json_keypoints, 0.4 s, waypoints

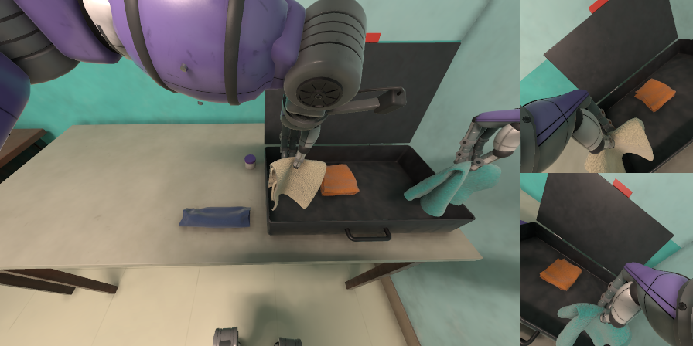R 428 -435 260, -7 0 -100, 100 0 -7, 3, tips 8 29 124, 22 46 124, 3 49 126, -12 48 122. L 434 -82 260, -10 1 -99, -99 7 10, 4, tips 12 -29 125, 22 -48 125, 4 -49 126, -13 -48 122. Base. Head 0 49. Camera 162 0 519, 66 0 -75, 0 -100 0
{"right": {"points": [436.4, -435.1, 379.6, 416.5, -435.1, 260.6, 439.7, -435.2, 259.0], "thumb": [8.0, 28.9, 124.3], "index": [21.5, 45.7, 124.1], "middle": [2.5, 48.6, 126.3], "ring": [-12.4, 47.8, 121.7]}, "left": {"points": [446.5, -82.4, 379.7, 422.3, -80.7, 261.5, 446.5, -82.4, 259.0], "thumb": [12.3, -29.4, 124.9], "index": [22.2, -48.4, 125.1], "middle": [4.0, -49.3, 126.2], "ring": [-13.2, -48.4, 122.5]}, "base": [0.0, 0.0, 0.000], "head": [0.001, 0.852]}

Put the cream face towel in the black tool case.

{"right": {"points": [436.5, -434.9, 380.2, 418.0, -435.1, 261.2, 438.6, -435.0, 259.8], "thumb": [17.8, 63.9, 111.0], "index": [18.2, 30.0, 115.9], "middle": [5.4, 37.3, 120.5], "ring": [-12.1, 46.6, 121.2]}, "left": {"points": [446.5, -81.8, 380.1, 424.1, -80.3, 261.8, 444.8, -81.7, 259.7], "thumb": [18.2, -63.7, 111.0], "index": [18.5, -31.6, 117.1], "middle": [4.7, -39.4, 120.6], "ring": [-12.7, -46.8, 121.4]}, "base": [-2.3, -17.5, 0.000]}
